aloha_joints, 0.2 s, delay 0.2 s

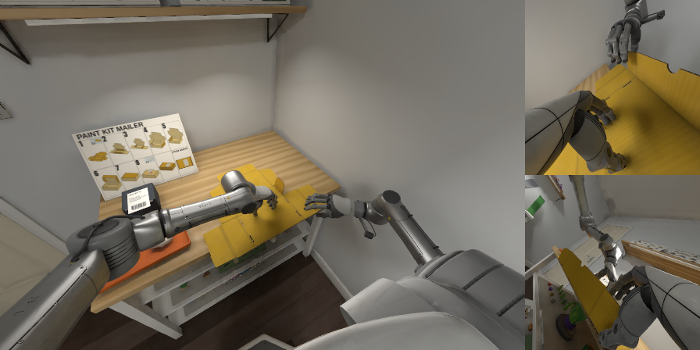R joints -17 38 21 102 123 -65 -91, 448 -417 845, 56 50 -66, 32 61 73, 64, tips 12 11 134, 25 91 136, 6 91 135, -11 92 131. L joints 66 5 -81 77 61 -43 5, 557 -251 819, 3 0 -100, -14 99 -1, 62, tips 12 -12 135, 25 -90 136, 7 -90 135, -11 -91 131. Torso joints 753. Base. Camera 125 -37 1458, 67 -32 -67, -43 -90 0
[1.159, 0.096, -1.411, 1.344, 1.058, -0.756, 0.088, 0.60, 0.012, -0.012, 0.135, 0.025, -0.090, 0.136, 0.007, -0.090, 0.135, -0.011, -0.091, 0.131, -0.292, 0.667, 0.372, 1.775, 2.144, -1.130, -1.584, 0.61, 0.012, 0.011, 0.134, 0.025, 0.091, 0.136, 0.006, 0.091, 0.135, -0.011, 0.092, 0.131, 0.753, 0.000, 0.000, 0.000]

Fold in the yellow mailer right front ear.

[1.151, 0.086, -1.423, 1.326, 1.058, -0.753, 0.079, 0.68, 0.011, -0.008, 0.133, 0.026, -0.098, 0.136, 0.007, -0.091, 0.135, -0.011, -0.091, 0.131, -0.036, 0.819, 0.183, 1.656, 2.113, -1.305, -1.416, 0.61, 0.012, 0.011, 0.134, 0.025, 0.090, 0.136, 0.006, 0.090, 0.135, -0.011, 0.092, 0.131, 0.752, 0.000, 0.000, 0.000]
